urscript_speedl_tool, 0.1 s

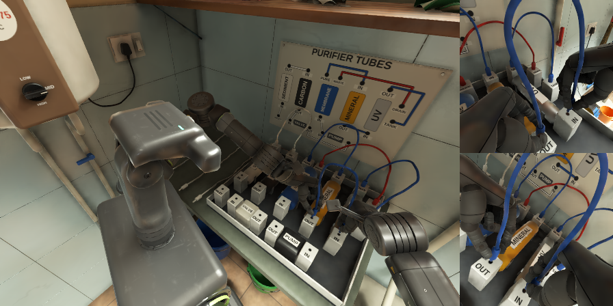R 321 536 309, -7 99 12, 51 -7 86, 2, tips 15 38 124, 24 51 125, 6 59 126, -11 43 56, -22 42 51. L 258 542 369, 27 80 -55, -90 0 -44, 3, tips 15 -34 124, 16 -58 125, 7 -45 63, -10 -43 55, -22 -42 50. Base. Camera 1569, 0 65 76, 100 0 0

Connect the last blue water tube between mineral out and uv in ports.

speedl(in_tool([0.002, -0.004, 0.030, 0.00, 0.00, 0.00]), a=5) # right
rq_move(255) # right
set_thumb([0.000, 0.000, 0.000]) # right
set_index([0.000, 0.000, 0.000]) # right
set_middle([0.000, 0.000, 0.000]) # right
set_ring([0.000, 0.000, 0.000]) # right
set_little([0.000, 0.000, 0.000]) # right
speedl(in_tool([-0.013, 0.001, 0.013, 0.00, 0.00, 0.00]), a=5) # left
rq_move(255) # left
set_thumb([0.000, 0.000, 0.000]) # left
set_index([0.000, 0.000, 0.000]) # left
set_middle([0.000, 0.000, 0.000]) # left
set_ring([0.000, 0.000, 0.000]) # left
set_little([0.000, 0.000, 0.000]) # left
set_base([0.000, 0.000, 0.00])
